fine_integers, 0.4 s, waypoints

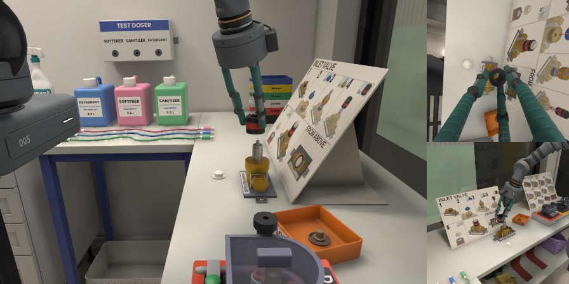R 533 211 154, 23 28 -93, 55 76 35, 42. Camera 464 -437 311, -4 95 -32, 100 3 -2
53344,21055,15408,9255,28200,5087,4230

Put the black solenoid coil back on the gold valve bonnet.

53653,17787,13951,9729,27986,5043,3259
